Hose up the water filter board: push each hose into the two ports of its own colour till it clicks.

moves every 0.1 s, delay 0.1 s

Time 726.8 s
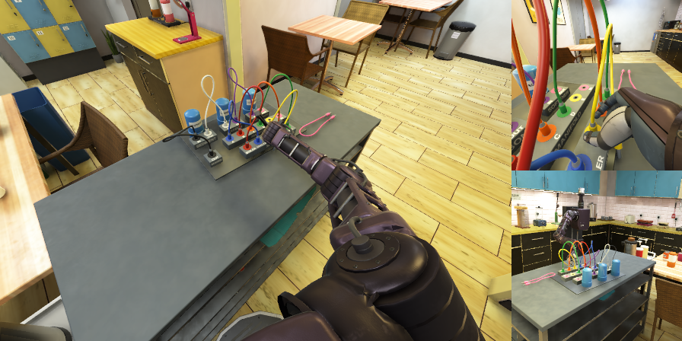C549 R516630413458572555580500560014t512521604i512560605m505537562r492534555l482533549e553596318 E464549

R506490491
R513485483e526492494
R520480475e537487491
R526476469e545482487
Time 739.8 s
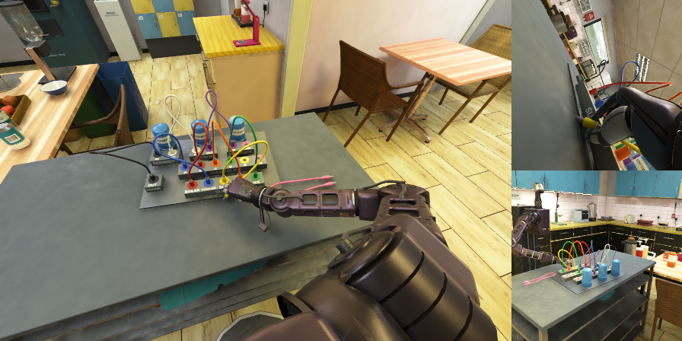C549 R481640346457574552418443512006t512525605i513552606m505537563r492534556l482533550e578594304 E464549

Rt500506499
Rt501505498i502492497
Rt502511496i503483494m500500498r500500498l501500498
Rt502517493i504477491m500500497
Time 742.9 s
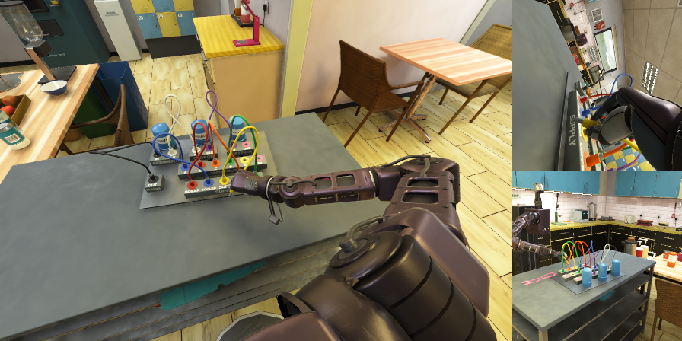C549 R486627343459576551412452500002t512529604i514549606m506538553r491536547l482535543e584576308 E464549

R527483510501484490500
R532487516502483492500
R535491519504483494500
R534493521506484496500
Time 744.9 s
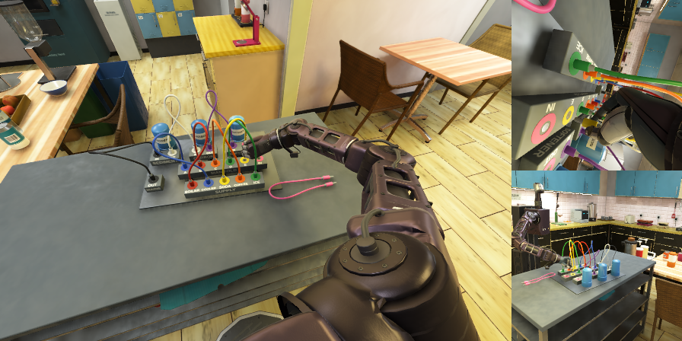C549 R493626380440555559430500429002t515529604i513549606m506538553r491536547l482535543e568582319 E464549

hold
hold
Rt502526488i506473486
hold
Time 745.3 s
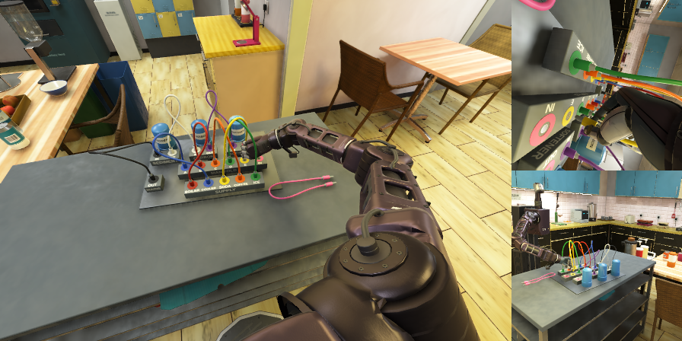C549 R493626380441555559429500429002t516529604i513549606m506538553r491536547l482535543e568582319 E464549

R500499499
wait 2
Rt501526488
R500499499
hold
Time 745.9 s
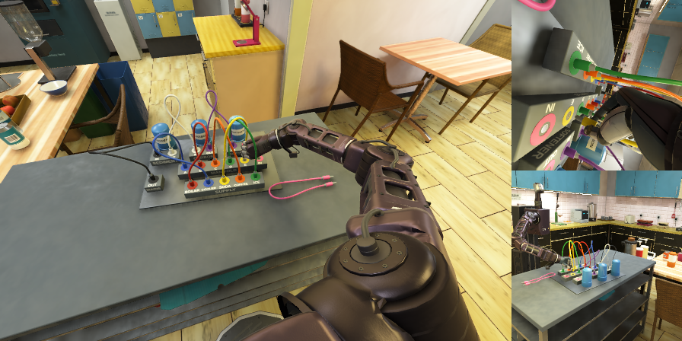C549 R493626380441555559429500429002t516529604i513549606m506538553r491536547l482535543e568582319 E464549

hold
R499500499501500498500
R498502499501500496500
R497503499502500494500t500526488i506472485
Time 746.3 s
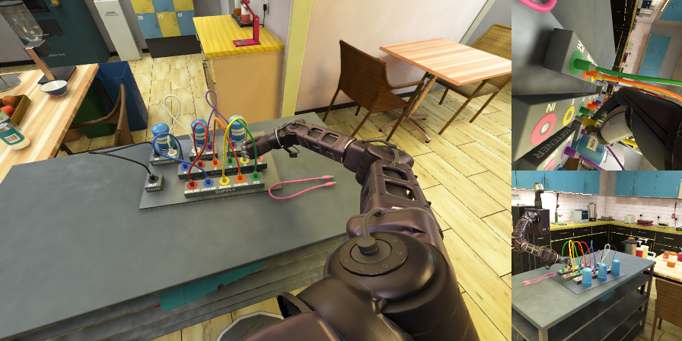C549 R493626381442555560429502429002t515529604i513549606m506538553r491536547l482535543e568581319 E464549

R497504499502500492500
R498503499502500492500
R498502499502500494500
R499502499501500496500
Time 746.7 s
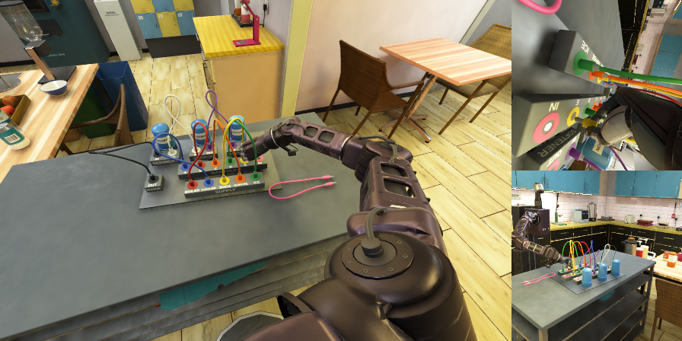C549 R492628381448559561430511429002t513529604i513549606m506538553r491536547l482535543e567580320 E464549

R499502499
R499502499
R499503498
R499503499499501499500
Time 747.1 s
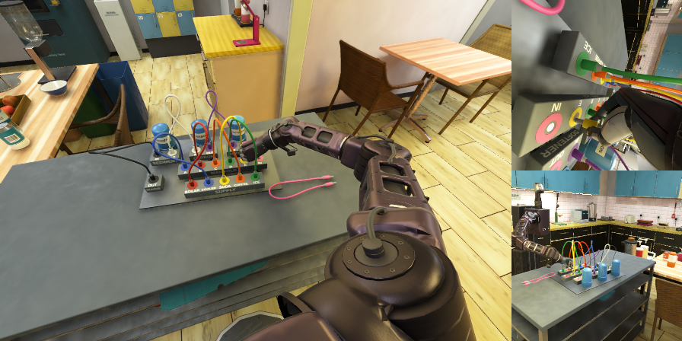C549 R492629381449560561430513429002t511529604i513549606m506538553r491536547l482535543e566579320 E464549

R499504499498501497500
R500503500498501496500
R501503500t507526488
hold
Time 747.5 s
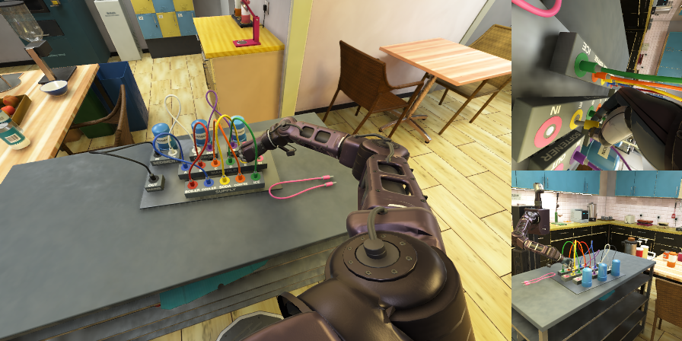C549 R492630381452563561430514430002t509529604i513549606m506538553r491536547l482535543e566579321 E464549

hold
Rt509525488
R500501500
R499498499
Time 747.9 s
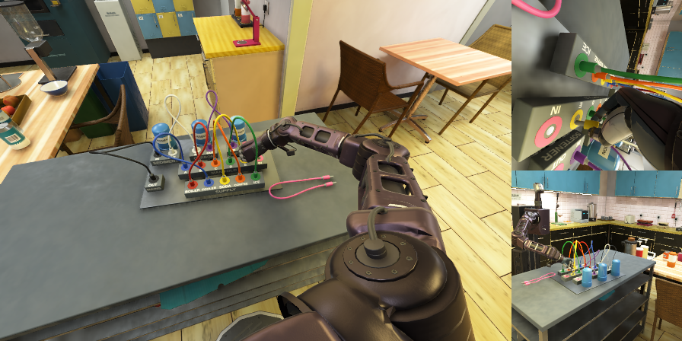C549 R492630381452563561430514430002t510529604i513549606m506538553r491536547l482535543e566579321 E464549

R498496498
R497495495
R497495494
hold
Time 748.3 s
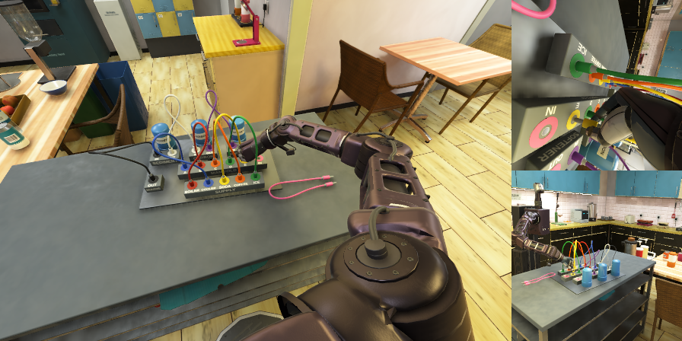C549 R491628379452564561430514430002t513529604i513549606m506538553r491536547l482535543e567578321 E464549

hold
hold
R502499501
R503499503
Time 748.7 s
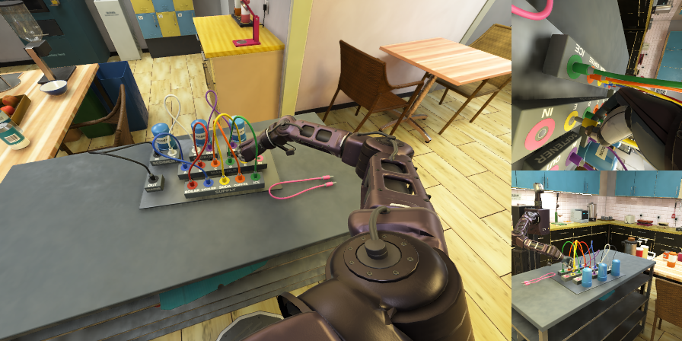C549 R491628379452564561430514430002t514529604i513549606m506538553r491536547l482535543e567578321 E464549

R503501502
R501502500
R500503499t503526488
R500503500499500501500
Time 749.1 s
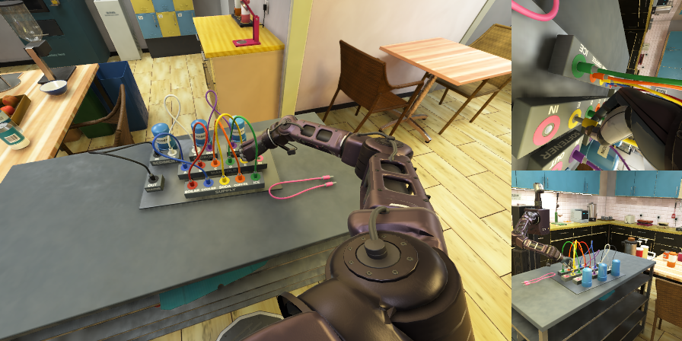C549 R492629380452564560430514430002t514529604i513549606m506538553r491536547l482535543e567578321 E464549

R501503501496500504500
R502503501494500507500
R502502500495500506500
hold
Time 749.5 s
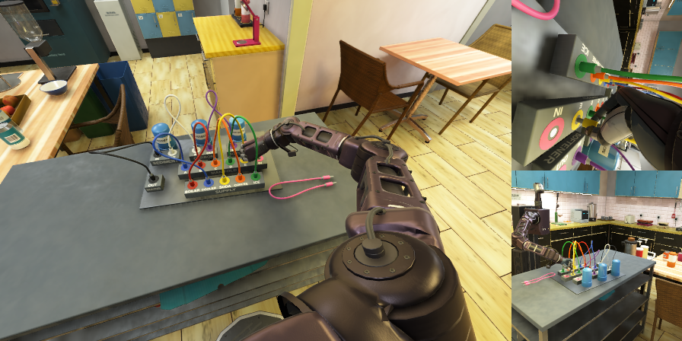C549 R493630381448564557429505430002t514529604i513549606m506538553r491536547l482535543e565580321 E464549

hold
hold
R498501500499500498500t503528487i506470483
R497502501499500496500t504529486i507469482
R498504501t504529486
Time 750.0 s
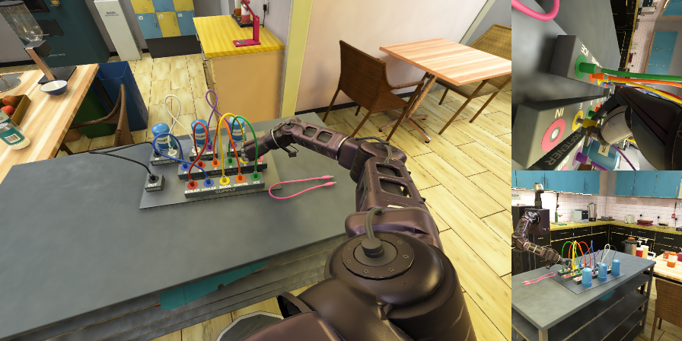C549 R493630381448564556429504429002t513529604i513549606m506538553r491536547l482535543e565581321 E464549

R500507500
R501509499
R501510500
R501509500
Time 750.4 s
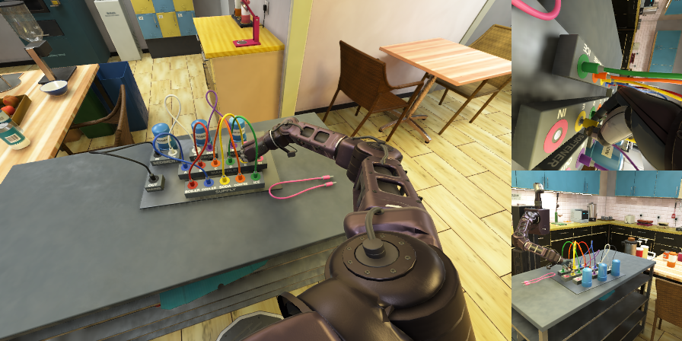C549 R492632381449566555429505429002t513529604i513549606m506538553r491536547l482535543e563581322 E464549

R501511500
R501513501
R501514501
Rt506529486
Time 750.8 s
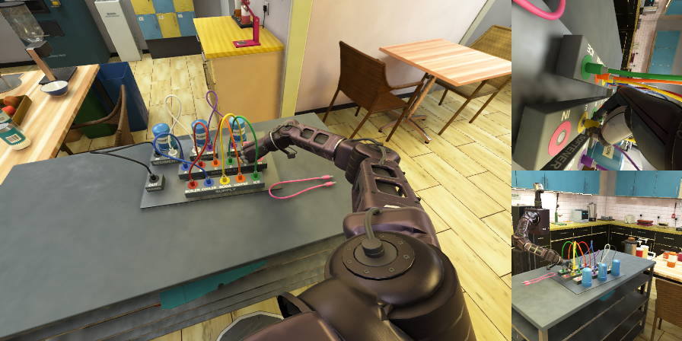C548 R493633382448565556429505429002t510529604i513549606m506538553r491536547l482535543e563582322 E464549

hold
R500512502
hold
hold
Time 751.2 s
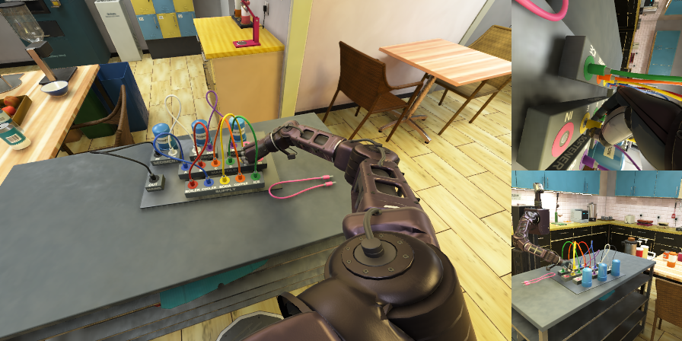C548 R493634382448565556429504429001t507530603i513550606m506538553r491536547l482535543e563583322 E464549

R499505500500500499500t509527487i507470483
R499500499500500500500t506520492i504477490
R499500499t502507498i501492498
Rt499499500i500501500
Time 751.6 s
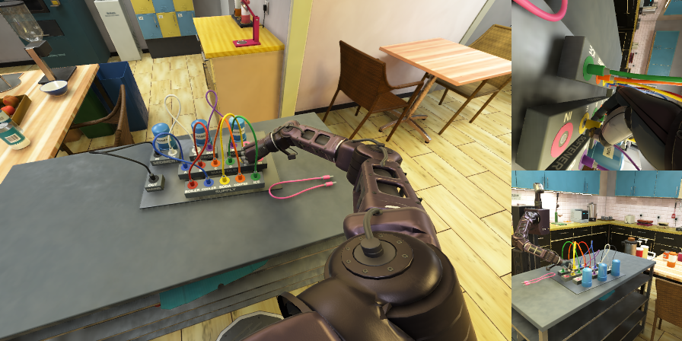C549 R493633380448565556429504430002t508529603i514550606m506538553r491536547l482535543e564582321 E464549

Rt499497500i499503500
Rt499495500i499504500
Rt503494500i500506499m500498503r500500501l500499503
Rt505495501i500504499m500499503r500498505
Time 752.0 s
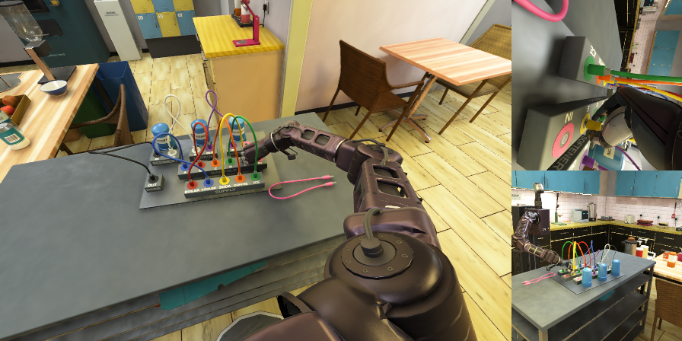C549 R493634380448565556429504430008t507526603i513554606m506538553r491536547l482535543e564582320 E464549

R499499499t505498501i500502499m500499506r500499504l501498505
R499498499l500500503
R500494500498500499500r500500502l500500502
R500489500495500498500m500500502l500500501
